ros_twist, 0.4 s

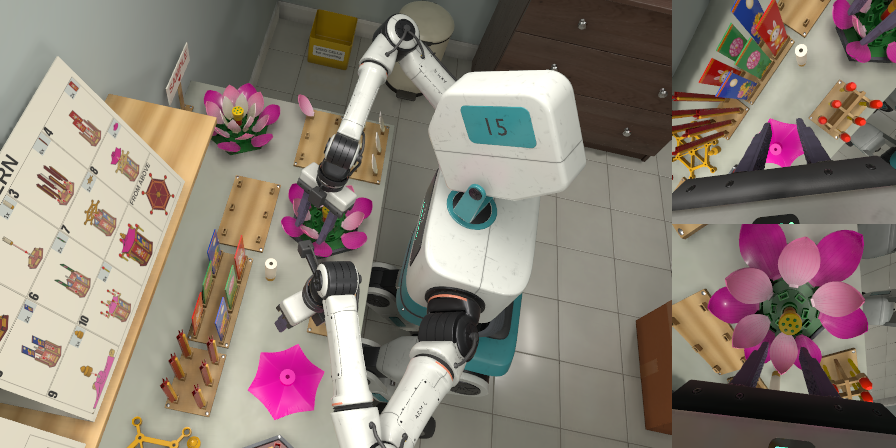R 376 7 70, 10 24 -96, -91 42 1, 57. L 346 260 148, 24 0 -97, -63 -76 -16, 46. Base. Camera 286 651 1265, 3 -49 -87, -96 -27 12

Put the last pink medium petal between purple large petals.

right_twist: {linear: {x: 0.011, y: -0.033, z: 0.158}, angular: {x: -0.02, y: 0.01, z: -0.08}}
right_gripper: {position: 0.061}
left_twist: {linear: {x: 0.000, y: 0.000, z: 0.000}, angular: {x: 0.00, y: 0.00, z: 0.00}}
left_gripper: {position: 0.046}
cmd_vel: {linear: {x: 0.000, y: 0.000}, angular: {z: 0.000}}
